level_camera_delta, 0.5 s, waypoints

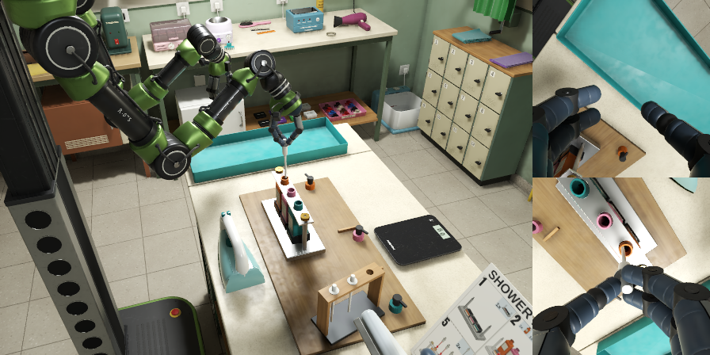R 36 693 1125, 0 100 -1, -96 1 27, 0, tips 0 -8 146, 12 9 147, -12 8 147. L -176 705 1449, 0 100 0, 58 0 82, 36, tips 0 27 145, 12 -26 147, -12 -26 147. Base. Camera 1006, -2 59 81, 100 3 0

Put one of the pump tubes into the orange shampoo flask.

R501561507501498504500t500503499i500498499m500498499 L500500500500500500501t500500500i500500500m500500500 B500500500
